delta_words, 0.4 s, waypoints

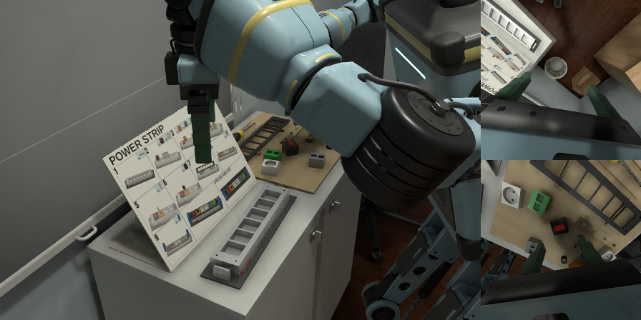R 147 617 1303, 0 100 0, -29 0 96, 63. L -56 294 574, 0 100 0, 1 0 -100, 110. Base. Camera 753, -1 51 86, 100 2 0

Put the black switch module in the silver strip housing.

R left 4 down 94 near 6 tipaway 0 L right 0 B500500500
